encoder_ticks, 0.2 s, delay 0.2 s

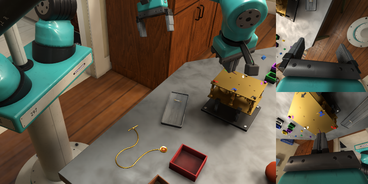R joints -24 53 65 -4 63 -106, 733 28 161, 1 29 -96, -74 -64 -20, 1. L joints -13 13 135 2 10 94, 469 172 142, 36 -40 -84, -92 -4 -38, 94. Camera 738 -626 564, -30 71 -64, 92 39 1
1776,2648,2789,2004,2762,838,1,1900,2193,3582,2075,2166,3123,94

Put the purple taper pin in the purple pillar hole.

1772,2742,2680,2039,2539,1148,0,1900,2193,3581,2077,2166,3121,94
